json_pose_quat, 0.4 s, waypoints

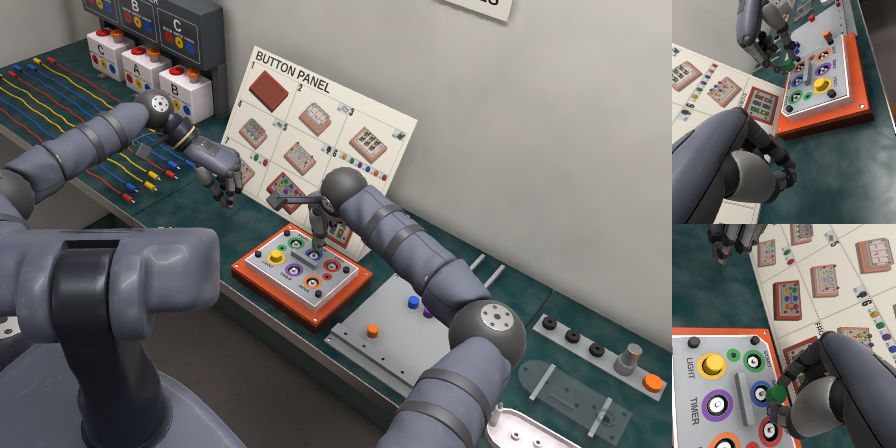R 596 119 941, -1 0 -100, 76 65 -1, 7, tips 15 32 124, 15 63 125, 7 44 69, -10 41 61, -21 40 55. L 595 330 932, 5 -17 -98, -28 94 -17, 0, tips 14 -42 124, 17 -53 126, 6 -43 69, -10 -41 61, -21 -40 55. Camera -136 -293 1724, 67 34 -66, 51 -86 6
{"right": {"position": [0.596, 0.119, 0.941], "rotation": [0.003, -0.417, -0.909, 0.004], "gripper": 0.007, "thumb": [0.015, 0.032, 0.124], "index": [0.015, 0.063, 0.125], "middle": [0.007, 0.044, 0.069], "ring": [-0.010, 0.041, 0.061], "little": [-0.021, 0.040, 0.055]}, "left": {"position": [0.595, 0.330, 0.932], "rotation": [0.014, -0.145, 0.986, -0.087], "gripper": 0.000, "thumb": [0.014, -0.042, 0.124], "index": [0.017, -0.053, 0.126], "middle": [0.006, -0.043, 0.069], "ring": [-0.010, -0.041, 0.061], "little": [-0.021, -0.040, 0.055]}}

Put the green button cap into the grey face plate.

{"right": {"position": [0.607, 0.171, 0.928], "rotation": [-0.001, -0.409, -0.913, 0.001], "gripper": 0.000, "thumb": [0.015, 0.035, 0.123], "index": [0.015, 0.060, 0.124], "little": [-0.021, 0.039, 0.056]}, "left": {"thumb": [0.015, -0.046, 0.123], "index": [0.017, -0.048, 0.125]}}
